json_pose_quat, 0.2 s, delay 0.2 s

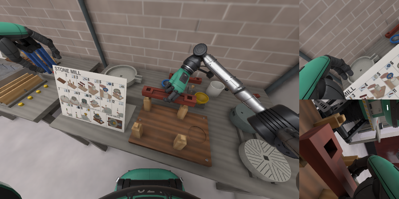R 477 -89 182, 16 50 -85, -96 29 -1, 37, tips 16 21 124, 24 73 125, 7 73 125, -10 43 56, -22 42 51. L 444 329 381, 23 -10 -97, -88 41 -26, 50, tips 15 -14 124, 24 -79 126, 6 -79 126, -10 -40 66, -21 -39 59. Base. Head 0 42. Camera 146 0 551, 64 0 -77, 0 -100 0
{"right": {"position": [0.477, -0.089, 0.182], "rotation": [0.221, -0.573, 0.772, 0.160], "gripper": 0.037, "thumb": [0.016, 0.021, 0.124], "index": [0.024, 0.073, 0.125], "middle": [0.007, 0.073, 0.125], "ring": [-0.010, 0.043, 0.056], "little": [-0.022, 0.042, 0.051]}, "left": {"position": [0.444, 0.329, 0.381], "rotation": [0.070, -0.534, 0.836, -0.108], "gripper": 0.050, "thumb": [0.015, -0.014, 0.124], "index": [0.024, -0.079, 0.126], "middle": [0.006, -0.079, 0.126], "ring": [-0.010, -0.040, 0.066], "little": [-0.021, -0.039, 0.059]}, "base": [0.000, 0.000, 0.000], "head": [-0.001, 0.734]}

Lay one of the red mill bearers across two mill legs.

{"right": {"position": [0.474, -0.086, 0.182], "rotation": [0.220, -0.582, 0.766, 0.163], "gripper": 0.023, "thumb": [0.019, 0.062, 0.107], "index": [0.021, 0.052, 0.119], "middle": [0.005, 0.053, 0.118], "ring": [-0.011, 0.043, 0.055], "little": [-0.022, 0.042, 0.050]}, "left": {"position": [0.444, 0.328, 0.381], "thumb": [0.015, -0.014, 0.125]}, "head": [0.002, 0.734]}
